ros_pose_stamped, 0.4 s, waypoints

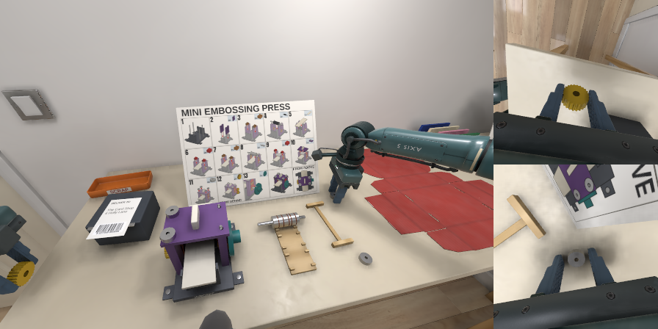R 497 -352 893, 0 0 -100, 97 -23 0, 39. L 333 383 951, 1 0 -100, 100 5 1, 37. Base. Head -8 35. Camera 117 -12 1305, 81 -11 -57, -14 -99 0
right_pose: {position: {x: 0.4973, y: -0.3525, z: 0.8933}, orientation: {x: 0.784, y: 0.621, z: 0.003, w: 0.000}}
right_gripper: {position: 0.0395}
left_pose: {position: {x: 0.3330, y: 0.3835, z: 0.9506}, orientation: {x: 0.688, y: 0.725, z: 0.002, w: 0.004}}
left_gripper: {position: 0.0372}
base: {forward: 0.0000, left: 0.0000, turn_left: 0.000}
head: {pan: -0.139, tilt: 0.609}

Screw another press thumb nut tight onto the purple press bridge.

right_pose: {position: {x: 0.4973, y: -0.3525, z: 0.8935}, orientation: {x: 0.786, y: 0.618, z: 0.003, w: 0.000}}
right_gripper: {position: 0.0005}
left_pose: {position: {x: 0.3330, y: 0.3838, z: 0.9507}, orientation: {x: 0.688, y: 0.725, z: 0.002, w: 0.004}}
left_gripper: {position: 0.0003}
base: {forward: 0.0000, left: -0.0002, turn_left: 0.000}
